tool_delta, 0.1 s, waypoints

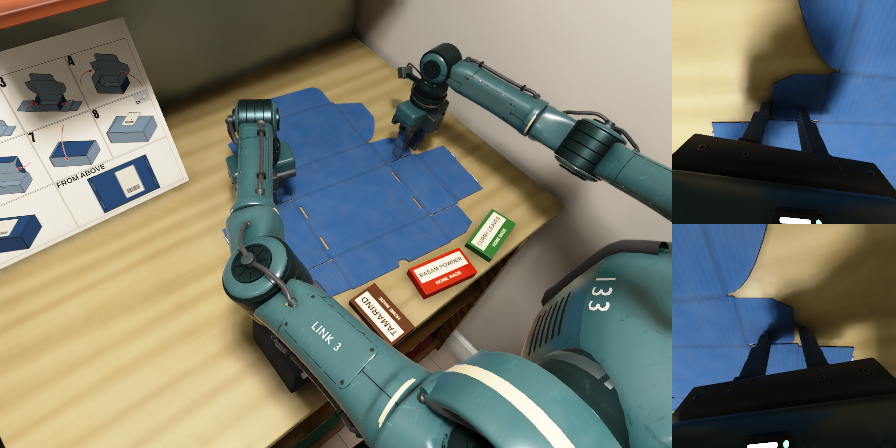R 247 743 760, -8 100 -6, 77 10 63, 41. L -41 744 587, 7 100 4, 92 -8 39, 39. Base. Camera 758, 10 80 59, 99 -13 0

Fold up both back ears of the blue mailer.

R501493501501505500499 L501506499500504500499 B500500500
